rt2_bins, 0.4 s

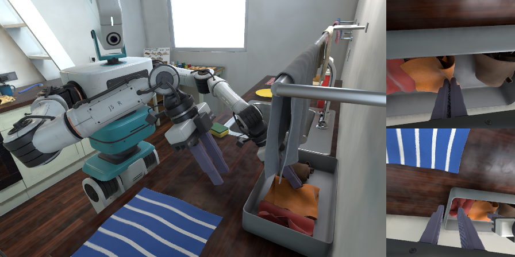R 617 -174 1102, 42 16 -89, -10 99 13, 31. L 760 64 960, 60 9 -80, -15 99 0, 3. Base. Camera 823 -566 1444, -52 73 -44, 83 55 -6

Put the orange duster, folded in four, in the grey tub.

0 128 128 128 128 128 128 194 126 119 149 128 128 126 253 128 128 128
